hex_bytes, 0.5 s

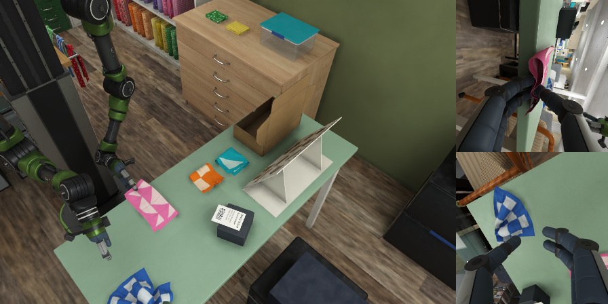R -370 1030 440, 12 97 -20, -47 24 85, 33, tips 0 -26 146, 12 24 147, -12 24 147. L -375 1199 791, 67 31 -68, 21 -95 -22, 0, tips 0 8 146, 12 -5 148, -12 -4 148. Base. Camera 1204, 2 77 64, 100 -2 0

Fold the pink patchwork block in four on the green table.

800800800800800800BDD8008008008008008008008008008078E68199F88007FDFFF800800800800800800800800800800800800
